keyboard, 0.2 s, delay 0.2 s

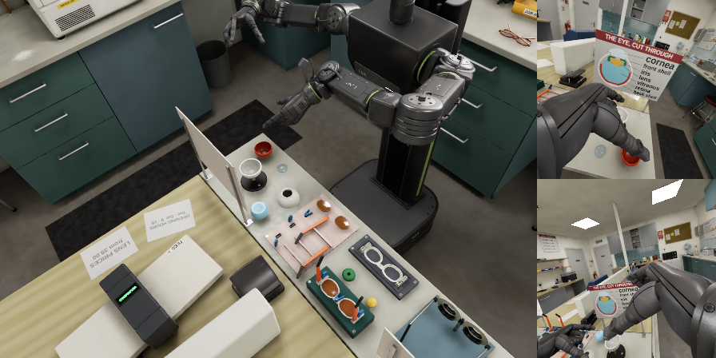R -149 663 1009, 23 42 -88, -83 -39 -40, 81, tips 13 -10 103, 18 89 104, 3 90 105, -11 90 102, -24 88 86. L -93 812 855, -73 58 37, 43 -3 90, 61, tips 13 11 103, 13 -89 104, 5 -36 62, -9 -34 56, -18 -32 50. Base. Camera 1021, -10 79 60, 99 13 0

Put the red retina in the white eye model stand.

L> f1 s1
